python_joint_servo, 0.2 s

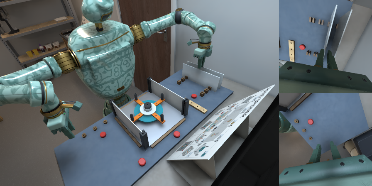R joints 129 76 -108 117 -119 116 -68, 422 -373 999, 0 1 -100, 94 -35 0, 30. L joints 130 70 -121 100 -113 102 -5, 478 420 957, 0 -1 -100, 1 100 -1, 12. Torso joints 259. Base. Camera 893 -313 1452, -65 40 -65, 62 78 -13
right.servo_j([2.256, 1.322, -1.892, 2.037, -2.070, 2.031, -1.191])
right.gripper.move(0.030)
left.servo_j([2.268, 1.228, -2.108, 1.753, -1.967, 1.782, -0.092])
left.gripper.move(0.012)
torso.move(0.259)
base.move(0.000, 0.000, 0.000)

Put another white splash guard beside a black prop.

left.servo_j([2.263, 1.228, -2.109, 1.756, -1.973, 1.777, -0.085])
